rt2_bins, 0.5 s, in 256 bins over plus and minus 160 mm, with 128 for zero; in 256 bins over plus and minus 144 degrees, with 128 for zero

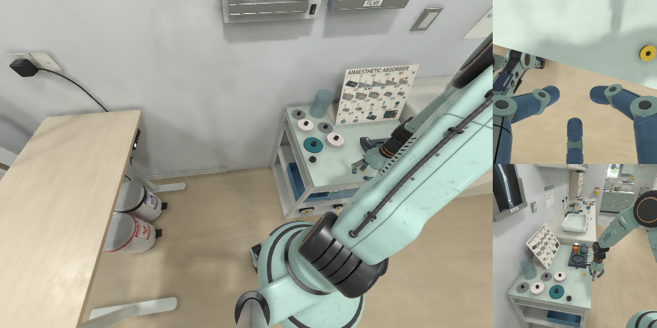R 178 -398 124, 0 0 -100, -45 -89 0, 37, tips 0 -27 147, 23 13 146, -23 13 146. Base. Head -20 59. Camera 33 187 751, 49 -18 -86, -34 -94 0

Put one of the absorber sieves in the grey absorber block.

0 128 128 128 128 128 128 187 128 128 128 128 128 128 128 128 128 131 138 128 128 128
